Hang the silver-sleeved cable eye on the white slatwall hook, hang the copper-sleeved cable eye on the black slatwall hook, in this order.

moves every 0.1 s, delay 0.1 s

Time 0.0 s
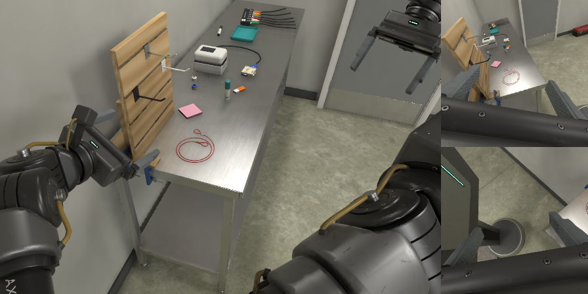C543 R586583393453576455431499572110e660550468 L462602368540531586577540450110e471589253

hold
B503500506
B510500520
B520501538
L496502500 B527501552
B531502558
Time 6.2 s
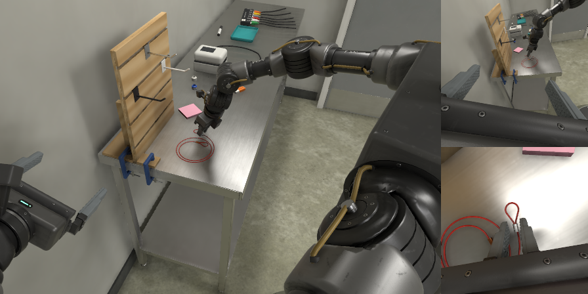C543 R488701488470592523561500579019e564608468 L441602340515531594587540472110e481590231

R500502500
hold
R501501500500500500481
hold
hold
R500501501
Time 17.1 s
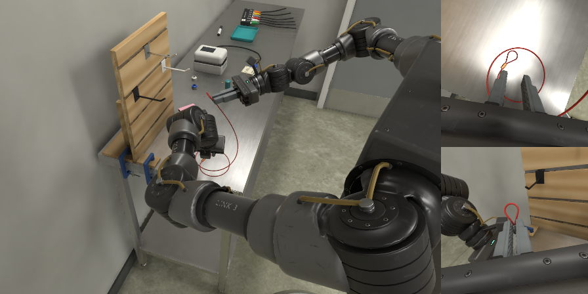C543 R499640455407520468467500594007e620601494 L497687445504587550600500491025e484627349

hold
hold
hold
hold
hold
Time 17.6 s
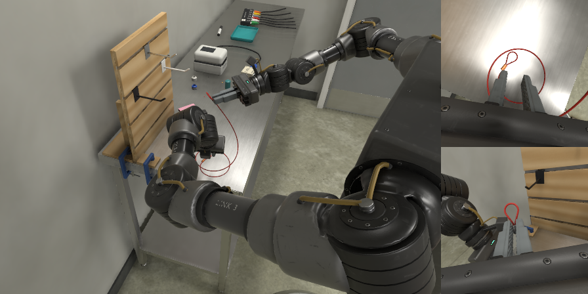C543 R499640455407520468467500594007e620601494 L497687445504587550600500491025e484627349

hold
hold
L496508504500498500500
L492516508500496500500
L491522511500495500500
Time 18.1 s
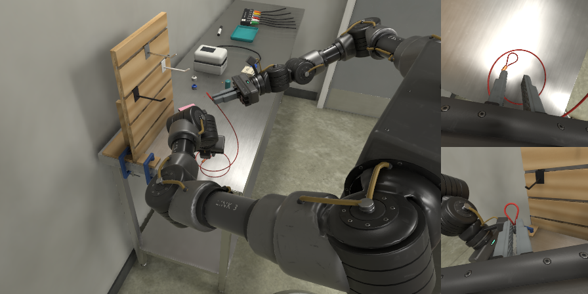C543 R499640455407520468467500594007e620601494 L496689446503587550600500493025e485627350

L492522513500495500500
L494520512
L495515509
L497511507
L498508505
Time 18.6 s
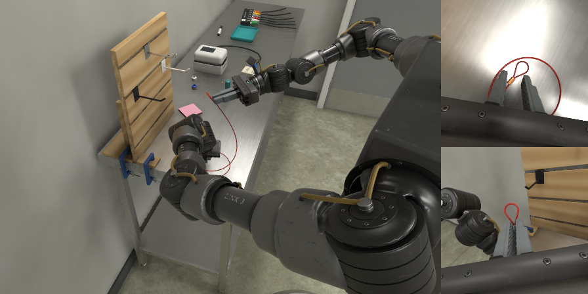C543 R500640456407520468467500594007e620601494 L492699452501587550600500498025e491628356

L500505503
hold
hold
L500500499501500500476
hold
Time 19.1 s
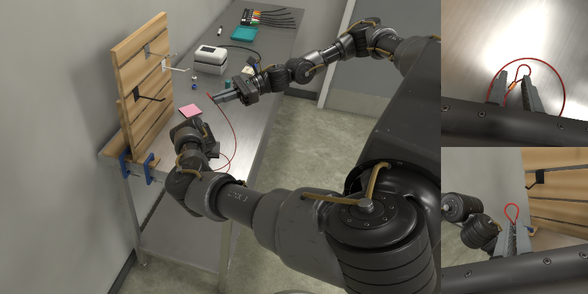C543 R499640455407520468467500594007e620601494 L492701453501587550600500498025e492628357

L500500499500500500500
L500500500
hold
hold
hold
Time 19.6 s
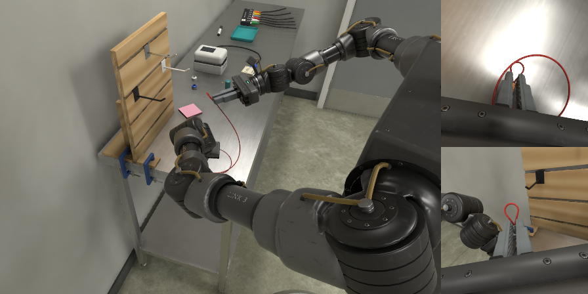C543 R500640455407520468467500594007e620601494 L492701453501586550600500498008e492628356

hold
hold
hold
L498493497
R499499501 L495483494
R498495504500502500500 L492471491501498500500
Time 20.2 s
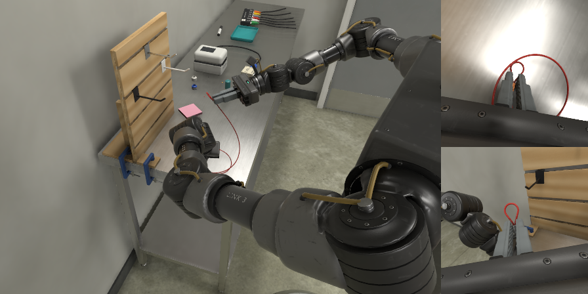C543 R499640456407520468467500594007e620601494 L491698451501587550600500498008e490628355

R497492507500504501500 L491463489502495500500
R495489513500506501500 L490460489505490500500e483500479
R494487517499508501500 L490459492508487501500e486505477
R493486519500509501500 L490463494511485502500
R494489518500508501500 L491467497512485502500
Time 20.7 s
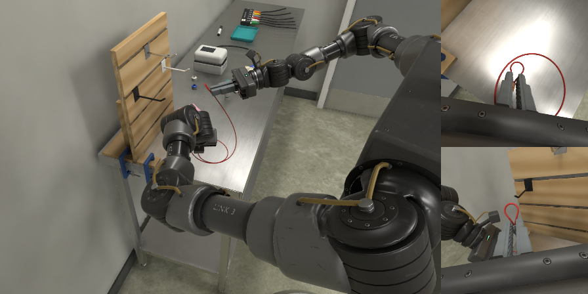C543 R497634463404518478478500598007e620600494 L486678447490580559599501516008e481628344

R493491518500508501500e498494501 L492469498513484503500
R493493517500508500500 L492472499513485504500
R494494517500508500500 L493474499512485504500
R494495518500508501500 L492475500512485505500
R494497518500508501500 L493476501512485506500
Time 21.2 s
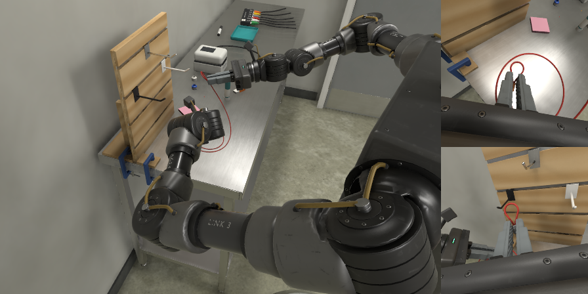C543 R494630472402517492492499600007e619598495 L482664446468565569591500542008e479631337

R494499518500508501500 L493477501511485507500
R494500518500508501500 L493479501510485507500
R494502518500508501500 L494480502510485508500
R494503517500507501500 L494482502510485508500
R494504517500507501500 L494483502510485509500
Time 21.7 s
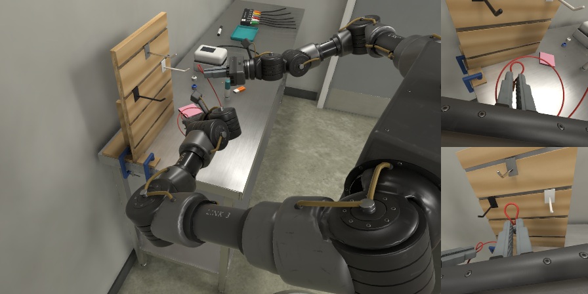C543 R491631481401516505505500600007e617600494 L479653447442546567576500565008e476623341

R494505518500508501500 L493484502509484509500
R495508518500508500500 L493484501508484510500
R495510518500508501500 L494486501508485510500
R494510517500508501500 L495486501507485511500
R494512517500508501500 L494488502507486511500
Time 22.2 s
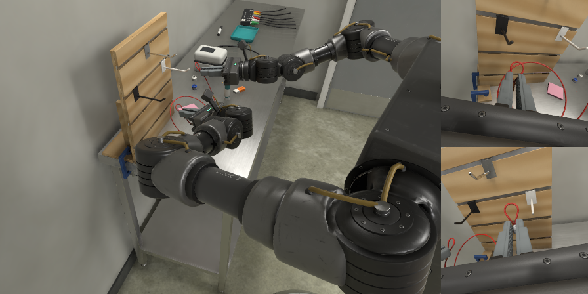C543 R488635490403514517518500598007e615603493 L475646448421526556558500582008e478609353

R494513518500508501500 L494488502506489511500
R495513515500507501500 L493489502505493509500
R497510511500506500500 L492490502504496506500
R498505505 L494494501502499503500
hold
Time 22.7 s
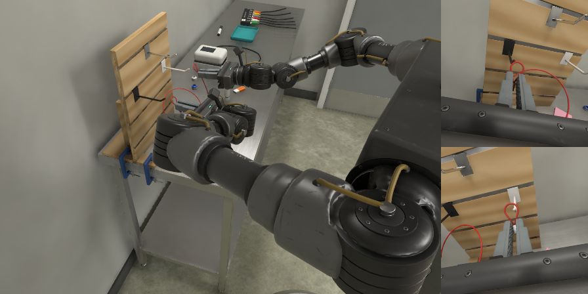C543 R486641498405514529529500596007e610609491 L472640449411508545546500589008e485603363

hold
hold
hold
hold
R494502502
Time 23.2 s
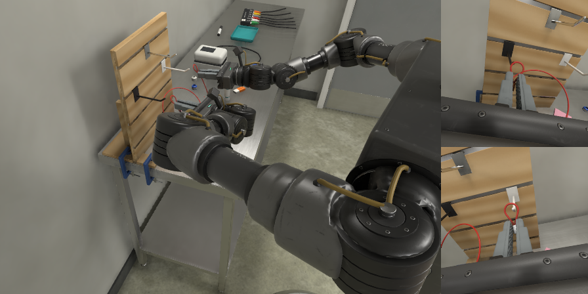C543 R486641498405514529529500596007e610609491 L472640449411508546546500589008e485602363

R488505504e487500497
R485507504
R486507504
R487509504
R487508503
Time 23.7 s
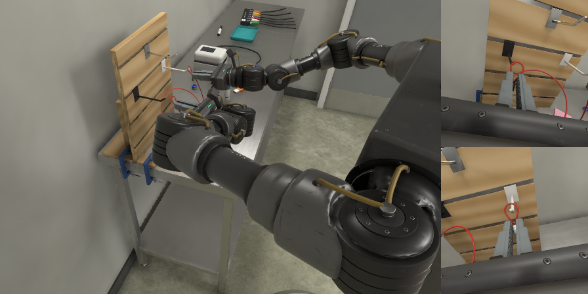C543 R479644500405514529529500596007e603610489 L471640449411508546546500589008e485602363

R486506503
R485503504
R485502504
R487501504
R489502502
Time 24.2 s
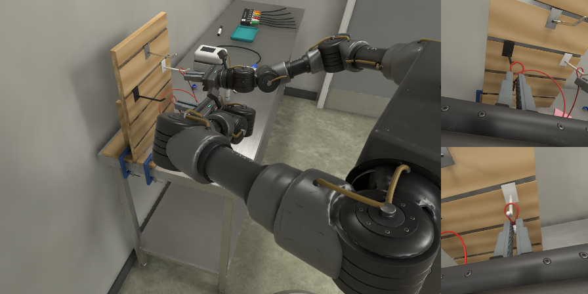C543 R472646503405514529529500596007e596612486 L471640449411508546546500589008e485602363

R492503502
R495502501
hold
hold
hold
R501500500500500500529
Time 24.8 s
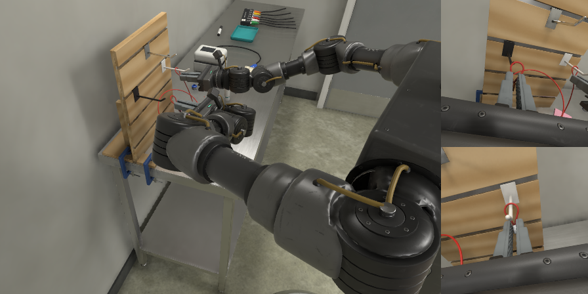C543 R469647503405514529529500596007e593613485 L472640449411508546546500589008e485602363

hold
hold
hold
hold
hold
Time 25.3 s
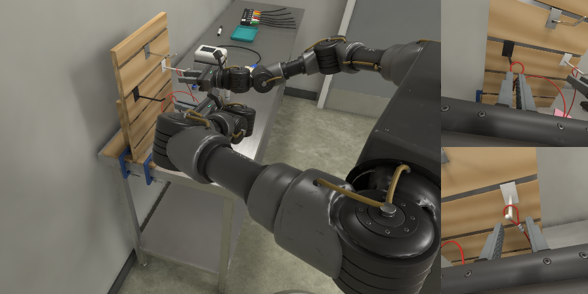C543 R469647503405514529529500596036e594613485 L472640449411508546546500589008e485602363

R505500498
R515501495
R528503493
R540504492
R547505495
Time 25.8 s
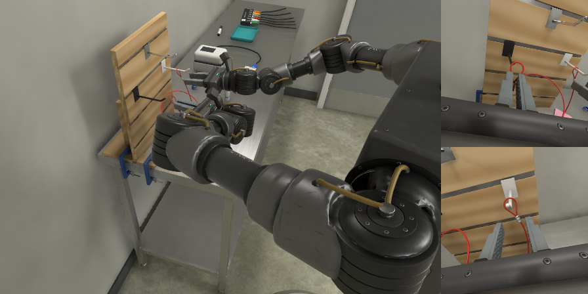C543 R480648501405514529530500596036e603613488 L471640449411508546546500589008e485602363

R548505499e540496511
R541504502
R530503503
R517502502
R507500501
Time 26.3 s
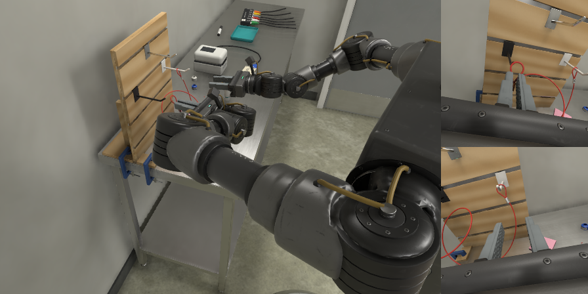C543 R498650501405514529530500596036e618611491 L472640449411508546546500589008e485603363

hold
hold
hold
L495500501501500503500
L489501503502500506500
L485503504503500507500
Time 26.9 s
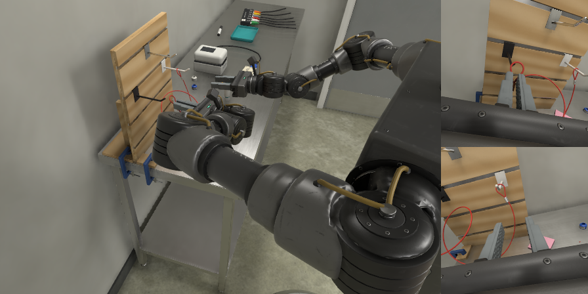C543 R499650501405514529529500596036e620611491 L469640450411504546546500589008e486602365

L485505503504500507500
L487506503504500508500
L488506503504500508500
L489506503503500506500
L488506503502500504500
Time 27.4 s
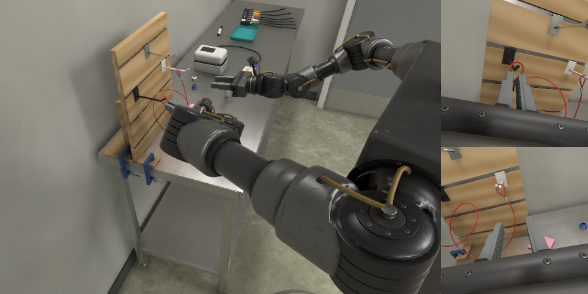C543 R499650501405514529529500596036e620611491 L463643452412490546546500589008e490602368

L487506503
L486504503
L486503502
L487501502
L489501502
